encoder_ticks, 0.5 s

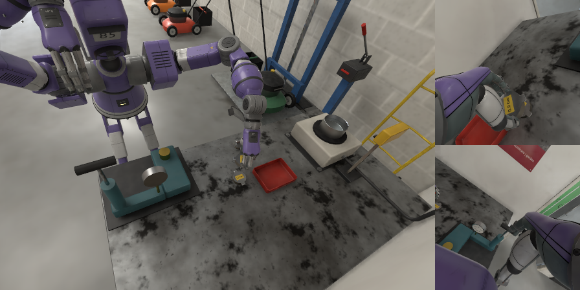R joints 170 30 -70 95 -73 115 -108, 372 -72 445, -6 0 -100, 100 0 -6, 96, tips 15 -12 123, 21 106 124, 4 106 125, -13 107 122. L joints -12 118 32 90 119 -40 -12, 575 363 104, -1 -1 -100, -92 38 1, 48, tips 16 -15 124, 24 -78 125, 6 -77 125, -10 -43 56. Torso joints 356. Camera 931 -7 753, -54 36 -76, 44 89 10
3978,2384,1253,3130,1213,3358,816,96,15,-12,123,21,106,124,4,106,125,-13,107,122,1917,3390,2409,3067,3402,1590,1907,48,16,-15,124,24,-78,125,6,-77,125,-10,-43,56,356

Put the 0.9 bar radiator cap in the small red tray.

3978,2384,1253,3129,1214,3358,816,96,15,-12,123,21,106,124,4,106,125,-13,107,122,1731,3463,2484,2751,3510,1583,1837,33,19,-62,107,21,-53,119,6,-55,117,-10,-43,56,356
